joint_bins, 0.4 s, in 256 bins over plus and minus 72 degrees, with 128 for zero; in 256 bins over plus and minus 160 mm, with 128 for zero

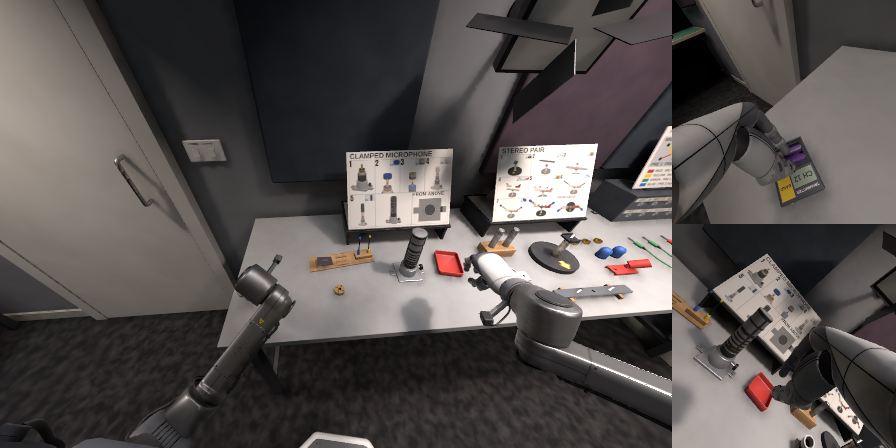R joints 12 73 -47 128 -15 -48 76, 563 -329 182, 48 -9 -88, 86 23 45, 7, tips 16 34 135, 17 66 135, 6 47 81, -11 44 72. L joints 5 18 -24 115 -13 -101 104, 528 284 40, 26 -24 -93, -28 -95 17, 4, tips 16 -36 134, 17 -63 135, 7 -49 70, -11 -46 62. Torso joints 800. Base. Camera 137 8 707, 75 8 -66, 11 -99 0

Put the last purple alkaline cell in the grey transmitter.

128 128 128 128 128 128 128 18 128 128 128 128 128 128 128 128 128 128 128 128 137 127 122 121 125 111 121 22 128 129 128 127 125 128 128 129 133 128 130 133 128 128 128 128
